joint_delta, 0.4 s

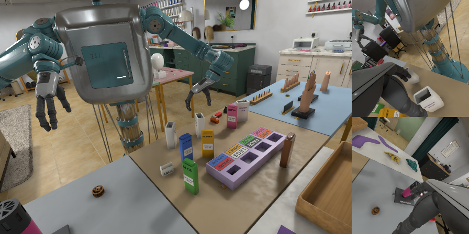R joints 62 30 -66 117 33 -97 70, 462 -97 1100, 0 0 -100, 100 0 0, 96, tips 15 -12 123, 21 106 124, 4 106 125. L joints -26 50 23 109 91 -89 -81, 236 392 971, -6 -1 -100, -13 99 0, 86, tips 15 4 124, 21 -97 125, 4 -97 126. Torso joints 450. Base. Camera 1006 220 1316, -89 7 -45, 12 99 -10

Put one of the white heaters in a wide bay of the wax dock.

L507503479492495497419501t500500500i500500500m500500500 B500500500
